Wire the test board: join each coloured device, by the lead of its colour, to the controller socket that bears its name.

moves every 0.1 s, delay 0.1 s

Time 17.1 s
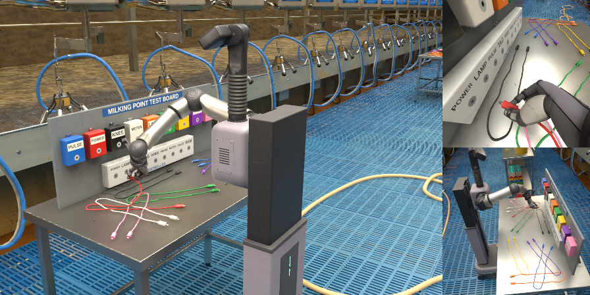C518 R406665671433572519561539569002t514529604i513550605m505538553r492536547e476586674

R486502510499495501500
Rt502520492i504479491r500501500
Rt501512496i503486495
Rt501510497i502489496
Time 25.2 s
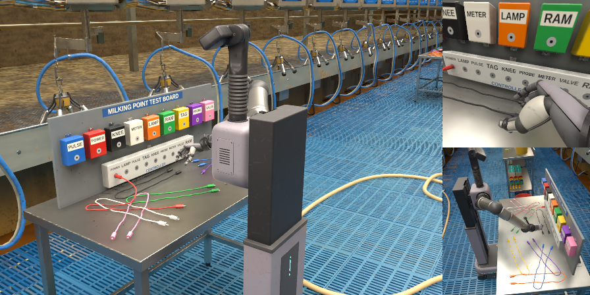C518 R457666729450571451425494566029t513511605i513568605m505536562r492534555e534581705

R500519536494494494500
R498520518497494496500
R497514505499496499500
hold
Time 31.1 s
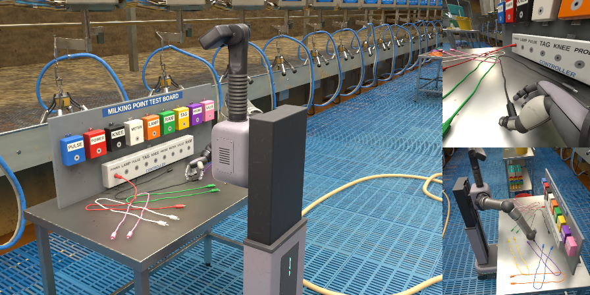C518 R470681708498571430400500504028t513511605i513567606m506537559r492535552e517590706

hold
hold
Rm500500501
R500494502
R500484508
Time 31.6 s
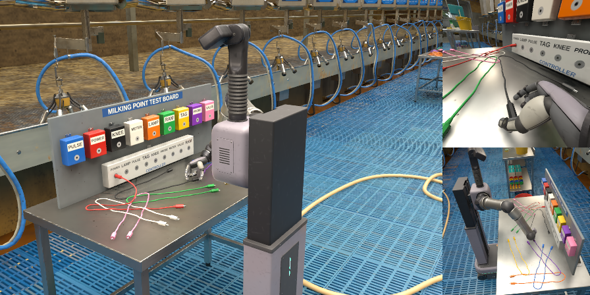C518 R470680709498571430400501504029t513511605i513568606m506536562r492534555e517590705

R500477513
R500477517
R500482516
hold
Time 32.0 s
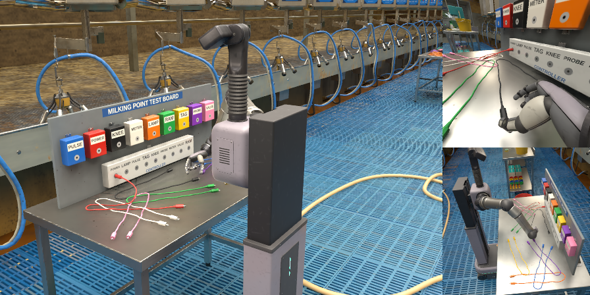C518 R471673715498571430400501504029t513511605i513568606m506536562r492534555e517587705

R500496503
hold
hold
R507493494
R514486489
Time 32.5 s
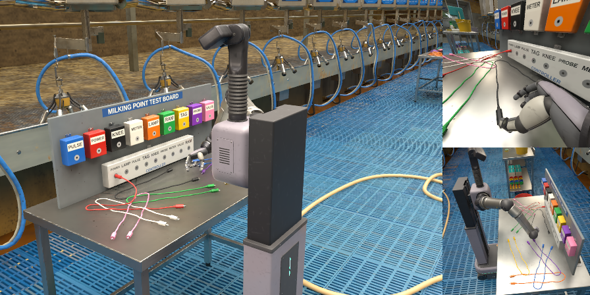C518 R471672715498571430400501504029t513511605i513568606m506536562r492534555e517586704

R524475482e523469493
R531468477e529463489
R535464473e531459484
R536464472e528459480
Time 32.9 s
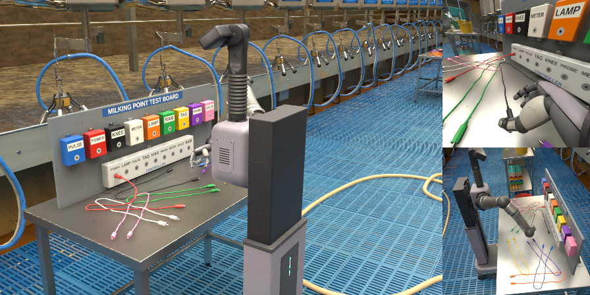C518 R479664709497571430400500504029t513511605i513568606m506536562r492534555e526573701

R531468475
R524475481
R514485489e502485489
hold
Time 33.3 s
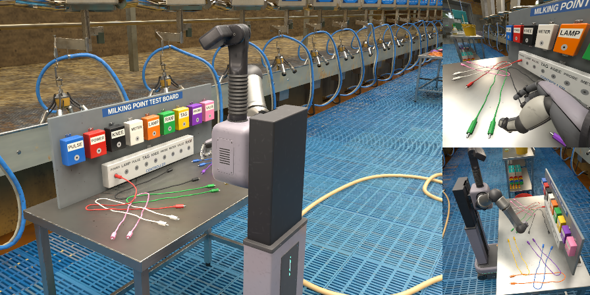C518 R490653701497571430400500504029t513511605i513568606m506536562r492534555e532563694

R501498498
hold
hold
R500499499
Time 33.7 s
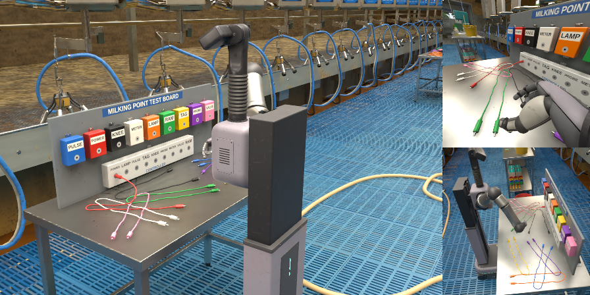C518 R491652700497571430400500504029t513511605i513568606m506536562r492534555e531562694

R500495499e500496501
R500487499e500489501
R499478499e500480500
R499471499e500474498
R500469499e499472498
